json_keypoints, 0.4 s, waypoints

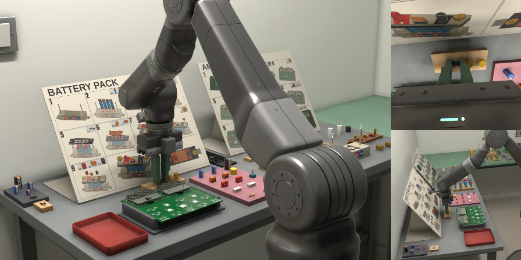R 615 -261 17, 1 0 -100, -21 -98 0, 15. Base. Camera -312 769 529, 60 -76 -27, -79 -62 -1
{"arm": {"points": [613.9, -261.6, 137.2, 618.3, -244.1, 17.3, 611.1, -278.5, 17.2]}, "base": [0.0, 0.0, 0.000]}

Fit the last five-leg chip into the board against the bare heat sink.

{"arm": {"points": [613.5, -261.5, 135.1, 616.1, -251.3, 15.2, 612.0, -271.1, 15.1]}, "base": [-0.1, -0.2, 0.000]}
